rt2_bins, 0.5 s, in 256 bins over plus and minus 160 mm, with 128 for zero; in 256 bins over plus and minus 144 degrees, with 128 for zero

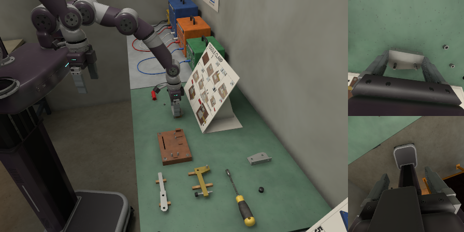R 284 -43 341, 0 0 -100, 0 -100 0, 94. L 539 252 32, -1 0 -100, -29 96 0, 84. Base. Camera 702 -782 758, -13 79 -59, 99 12 -6

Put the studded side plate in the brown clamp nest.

0 128 128 128 128 128 128 0 127 113 174 128 128 128 56 128 128 128
